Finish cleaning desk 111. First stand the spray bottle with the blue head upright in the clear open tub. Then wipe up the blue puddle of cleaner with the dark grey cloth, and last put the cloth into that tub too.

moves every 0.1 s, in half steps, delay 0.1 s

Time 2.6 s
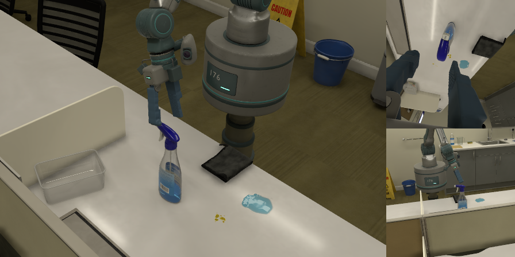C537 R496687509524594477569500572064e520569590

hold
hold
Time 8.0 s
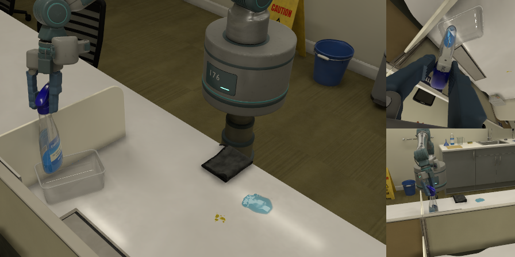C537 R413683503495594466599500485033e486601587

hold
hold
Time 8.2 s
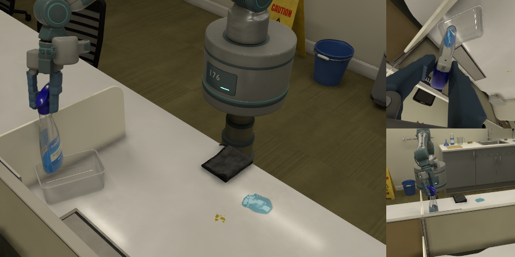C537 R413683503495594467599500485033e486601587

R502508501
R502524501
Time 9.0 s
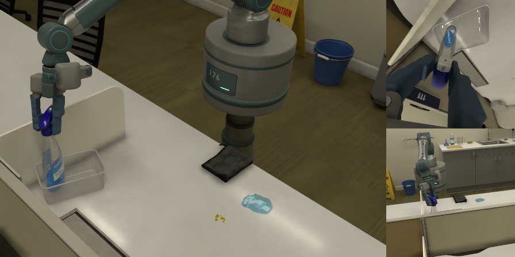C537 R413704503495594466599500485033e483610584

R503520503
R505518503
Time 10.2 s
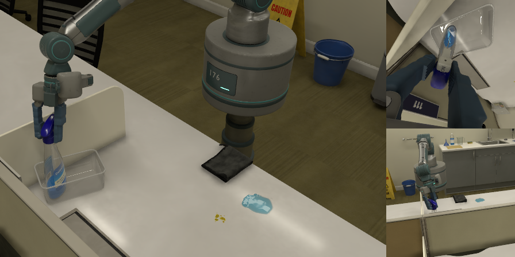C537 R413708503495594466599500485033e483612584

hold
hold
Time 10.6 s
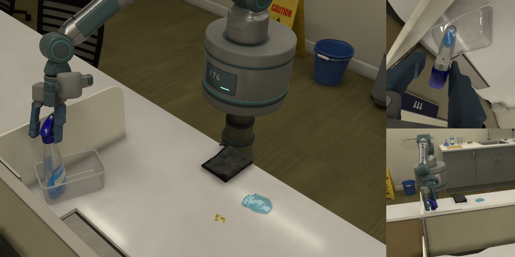C537 R413708503495594466599500485052e483612584

R510484505
R513464509
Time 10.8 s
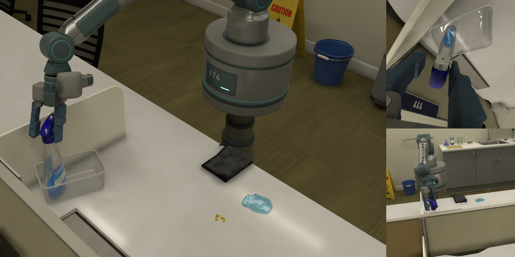C537 R413707503495594466599500485052e483610584

R515434514
R517410520
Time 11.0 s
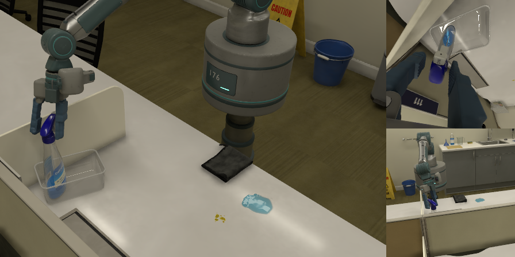C537 R415702504495594466599500485052e485605585

R522404525502500499500
R533422525503502497500
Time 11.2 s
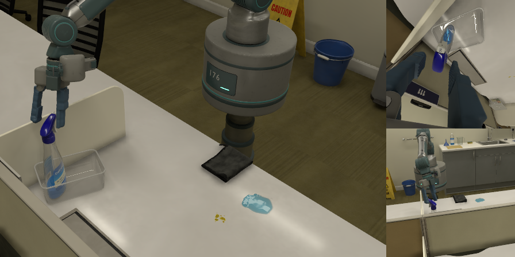C537 R416692506495594466599500485052e487598588

R553454522505506494500
R575484521506508492503
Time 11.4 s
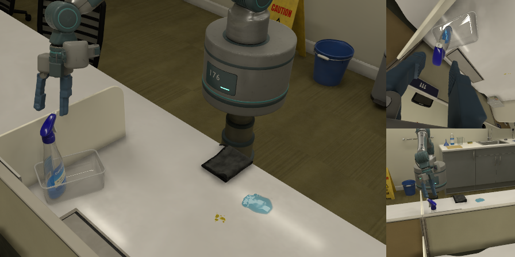C537 R421687509495594467599499483052e490592590

R601508523508510491500
R618522529508512491500
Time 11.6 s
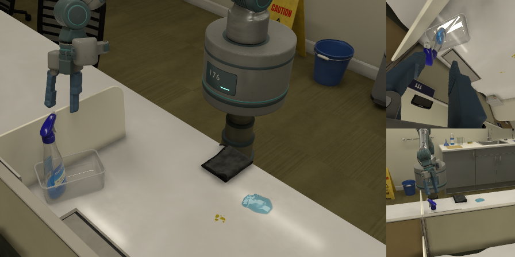C537 R430687511497595469598496479055e495586591

R628534530509514489500
R628542530511516488500
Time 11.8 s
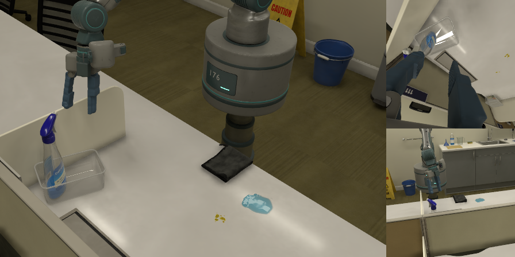C537 R443691514499596472596494474055e501580591

R626552528511516488500
R623558527511514488503
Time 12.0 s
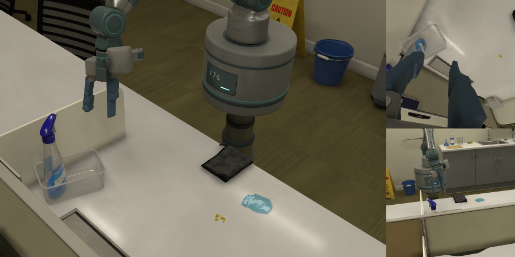C537 R455696517501597476595492468055e506577591

R621562528511514488500
R621562526509514489500
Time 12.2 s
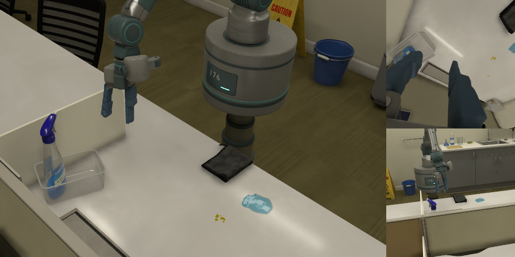C537 R467702519503598479592489463058e509575589

R621562528510514491500
R620562528510514491503
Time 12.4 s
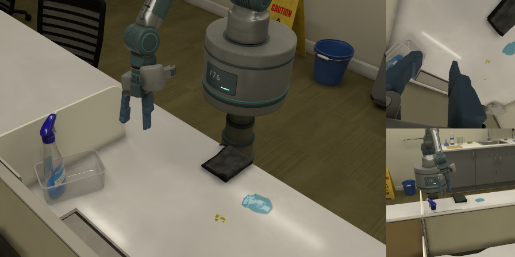C537 R476707521505598481591488460058e511575588

R620562528512516490500
R619564526512516490500
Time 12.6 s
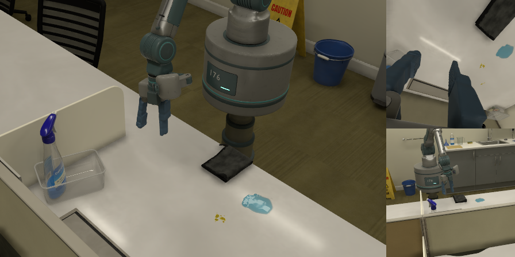C537 R491715525507599485587487453061e517576584

R621564526512514490500
R621562528510514491503
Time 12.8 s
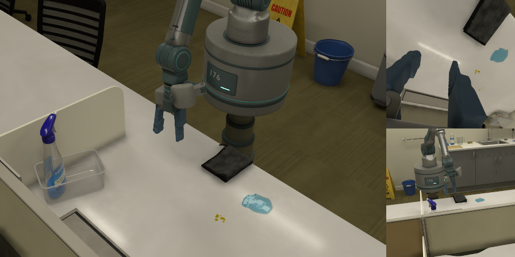C537 R503722527509599489584486448061e520577580

R620562528510514491500
R620562528510516493500
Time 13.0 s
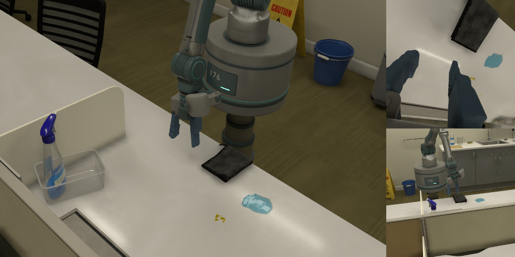C537 R516729530512599492581486443064e525580575

R619562526512516492500
R613558526510514493503
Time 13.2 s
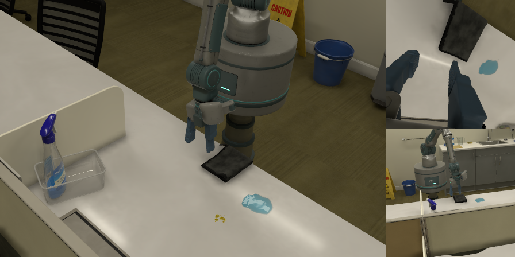C537 R528735532513599496577487438064e530583570

R599550522508512493500
R579540520506510494500
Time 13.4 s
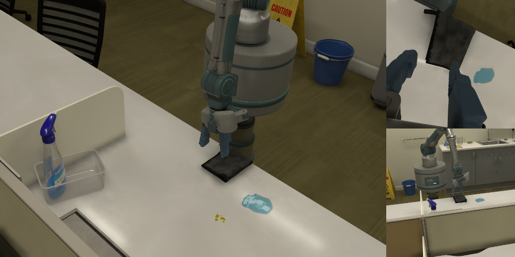C537 R538741535515599499574488434067e535587566

R554526513505506494500
R530514510503504497500
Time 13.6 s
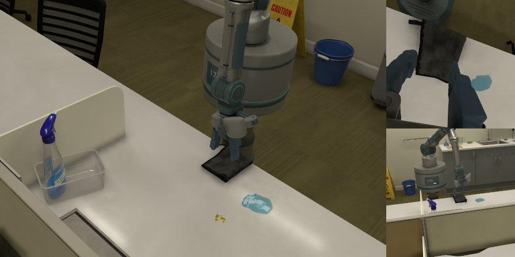C537 R544744536516599500572488432067e538590563

R512504505
hold
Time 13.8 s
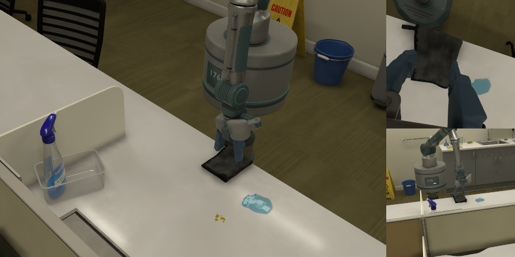C537 R546745536517599501572488431067e539590563

R501496502
hold
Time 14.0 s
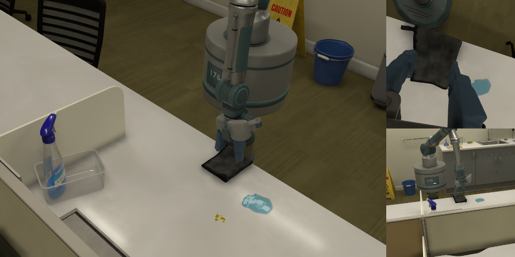C537 R546745536517599501572488431067e539590563

hold
hold
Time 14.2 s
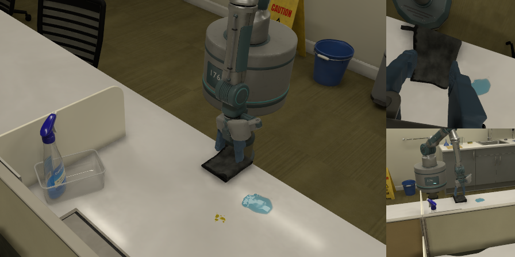C537 R546745536517599501572488431067e539590563

R499498502
R497498503
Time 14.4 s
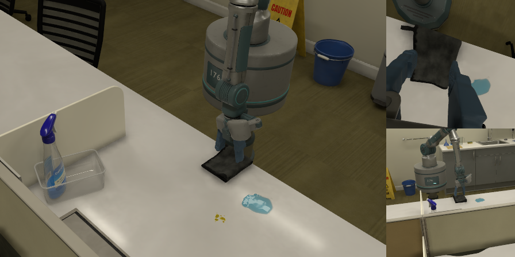C537 R546745536517599501572488431067e539590563

hold
R497498505
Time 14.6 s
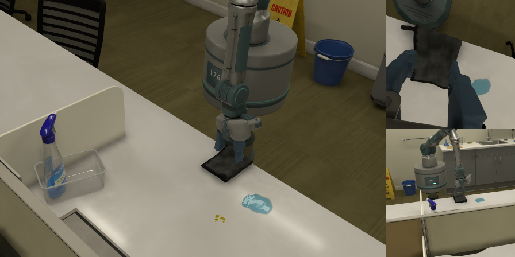C537 R545745536517599501572488431067e539590563

hold
hold
